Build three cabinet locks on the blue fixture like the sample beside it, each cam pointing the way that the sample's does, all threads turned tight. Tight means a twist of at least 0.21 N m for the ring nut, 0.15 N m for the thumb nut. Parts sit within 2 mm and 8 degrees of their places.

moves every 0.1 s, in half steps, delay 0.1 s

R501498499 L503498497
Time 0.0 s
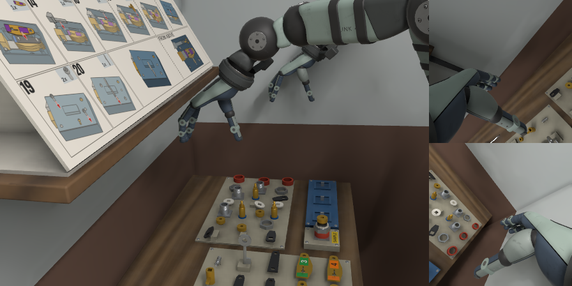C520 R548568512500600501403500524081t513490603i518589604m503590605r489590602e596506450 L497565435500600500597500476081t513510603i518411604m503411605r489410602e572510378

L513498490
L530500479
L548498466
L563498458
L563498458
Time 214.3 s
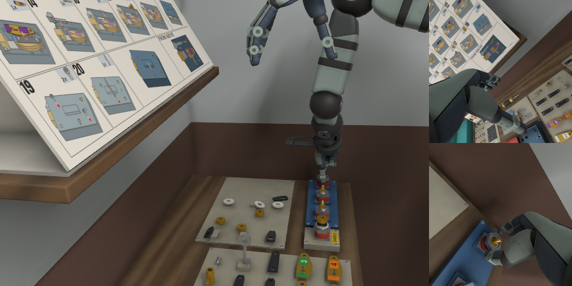C520 R566619500501600500521500598024t512515604i512565605m506537554r491535549e573507470 L527523389500600500600500492081t513510603i518411604m503411605r489410602e602459339

R501498499499402501500m499500505r500499504
R501498499500416500500m499500504r500500503
R500498500501424501500
R500498500501428501500m500500502
R501498499500432500500r500500501
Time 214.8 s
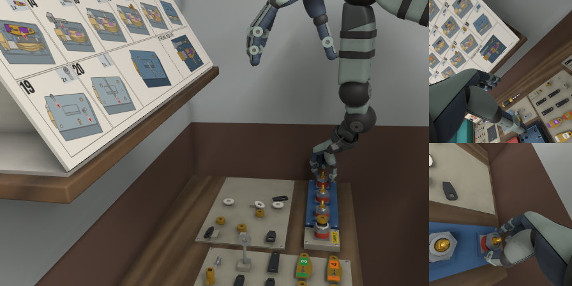C520 R566619500500600500442500581024t512514604i513565605m505536562r491534555e579502478 L527523389500600500600500492081t513510603i518411604m503411605r489410602e602459339

R501498499500434500500t501500500
R501498499499430501500t501504500i500497500
R499498499499422501500t501505500i500496500
R499496499499424501500i500496500e531518537
R500496497499452501500t500504500i500501500
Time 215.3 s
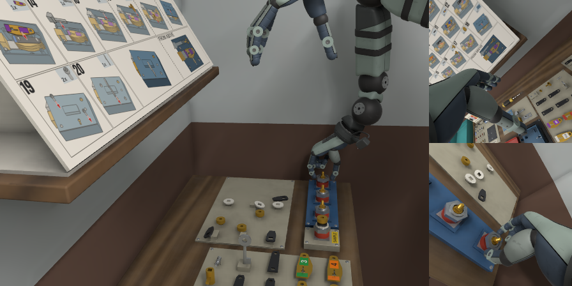C520 R566619500500600500404500527020t513518604i513562605m505537562r491534556e589504491 L527523389500600500600500492081t513510603i518411604m503411605r489410602e602459339

R501498496501482501500t500499500i499500500
Rt500504499i500495499m500500499r500500499
R501498496500500500500t500510498i501487498m500500497r500500497
Rt501517496i502482496
R501498499t501516496i502483496m500500497
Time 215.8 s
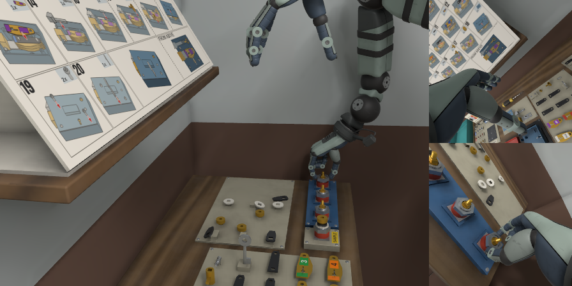C520 R566619500500600501401500513015t513521604i513559605m505536560r491534554e592505493 L527523389500600500600500492081t513510603i518411604m503411605r489410602e602459339

R501498499500516500500t501517495i502482495m500500497r500500498
R501500499500548500500r500500498
R501500496500574500500t502517495m500500497r500500498
R501500496500576500500i503483495r500500498
R501502496500570500500
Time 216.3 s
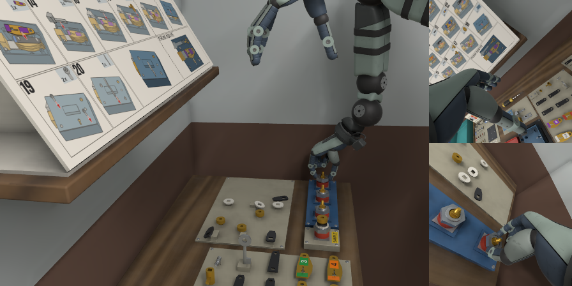C520 R566619500500600500410500544014t513522604i512559605m505537557r491534551e588503490 L527522389500600500600500492081t513510603i518411604m503411605r489410602e602459339

R503502497500568500500m500500498r500501498
R501502499500570500500
R501500499500574500500
R501500499501578499500m500501499r500501498
R501502499501590499500
